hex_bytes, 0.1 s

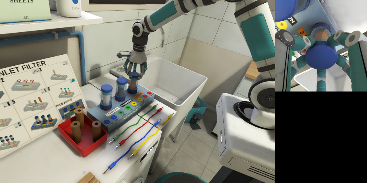R 44 440 797, 0 100 0, 57 0 82, 48, tips 0 -32 145, 30 -11 145, 19 26 145, -18 26 145, -30 -9 145. Base. Camera 599, 8 57 82, 99 -14 0

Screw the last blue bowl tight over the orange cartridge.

8008008008087F6918CA1800800800800800800800800800800800800800800800800800800
